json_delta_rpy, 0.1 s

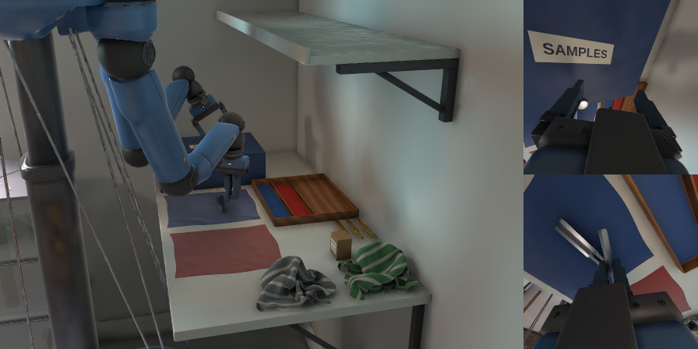R 381 144 62, -1 0 -100, 82 -58 -1, 14. L 409 433 185, 50 -3 -87, 87 -6 50, 94. Base. Camera 9 -1374 709, 28 90 -35, 95 -30 -1

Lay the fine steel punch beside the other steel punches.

{"right": {"position": {"x": -2.3, "y": 6.2, "z": -1.5}, "rotation": {"roll": -0.1, "pitch": 0.0, "yaw": 3.5}, "grip": 0.09}}
